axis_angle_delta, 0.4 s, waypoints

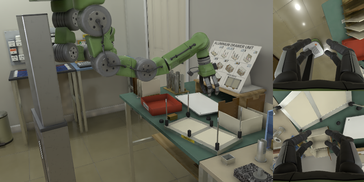R 614 -278 214, 19 -10 -98, 36 93 -2, 36, tips 18 -26 147, 18 26 147, -18 26 147, -18 -26 147. L 400 445 243, 0 0 -100, 85 -53 0, 40, tips 18 28 147, 18 -28 147, -18 -28 147, -18 27 146. Base. Camera -258 -1157 621, 44 84 -30, 87 -48 -6

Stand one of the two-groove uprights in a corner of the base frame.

right position: 0.3 0.6 0.0; rotation: -0.89 0.45 0.01 0.4; gripper: 3.6; thumb: 0.0 0.0 0.0; index: 0.0 0.0 0.0; middle: 0.0 0.0 0.0; ring: 0.0 0.0 0.0
left position: 0.3 0.6 -0.4; rotation: -0.89 0.45 0.01 0.4; gripper: 3.9; thumb: 0.0 0.0 0.0; index: 0.0 0.0 0.0; middle: 0.0 0.0 0.0; ring: 0.0 0.0 0.0
base: 3.9 6.7 4.4
